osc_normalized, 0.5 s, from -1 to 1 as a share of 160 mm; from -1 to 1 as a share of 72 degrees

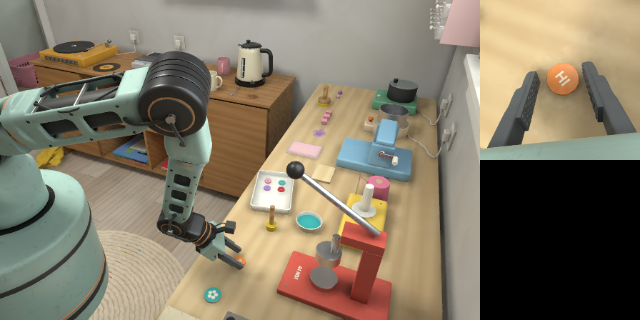R 294 -429 15, 34 -59 -73, -87 -50 0, 47. Camera -290 -697 768, 76 35 -56, 41 -91 0

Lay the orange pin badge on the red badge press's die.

[0.002, -0.008, -0.038, 0.000, -0.002, 0.001, 0.09]
